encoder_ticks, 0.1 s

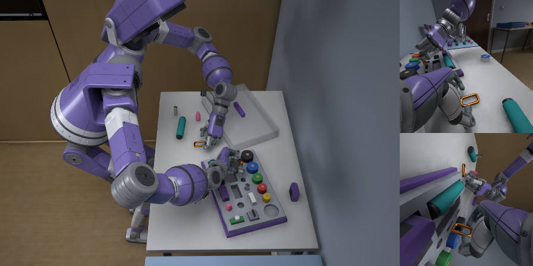R joints 117 80 -127 116 22 17 -32, 468 -220 76, 85 22 -48, -26 97 -1, 13, tips 17 26 107, 18 64 108, 7 44 66, -10 42 59. L joints 87 28 -87 101 97 -52 -15, 327 -67 14, -48 -6 -88, -11 99 0, 25, tips 16 -19 107, 16 -75 107, 6 -44 74, -10 -41 66. Torso joints 379. Base. Camera 309 -1013 1141, 1 66 -75, 100 -1 0
3381,2960,599,3365,2303,2238,1687,13,17,26,107,18,64,108,7,44,66,-10,42,59,3043,2372,1056,3200,3148,1452,1876,25,16,-19,107,16,-75,107,6,-44,74,-10,-41,66,379,0,0,2048

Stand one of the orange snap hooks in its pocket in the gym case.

3356,2960,622,3372,2318,2221,1641,0,17,28,105,18,59,106,6,44,66,-10,42,59,3043,2371,1056,3200,3148,1452,1876,25,16,-19,107,16,-75,107,6,-44,74,-10,-41,65,379,0,0,2048
